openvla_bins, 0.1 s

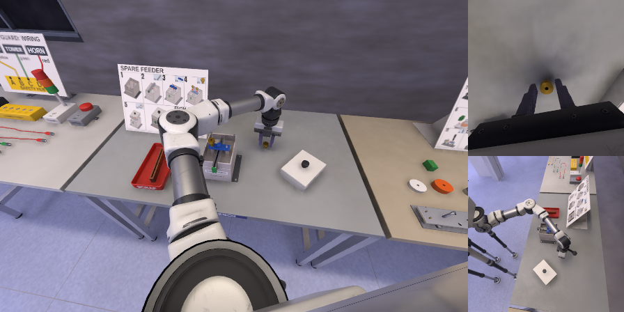R 143 -58 785, 1 66 76, 96 21 -19, 36. Base. Camera 582, 0 -66 -75

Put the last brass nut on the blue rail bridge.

128 128 128 128 128 128 47 128 128 128
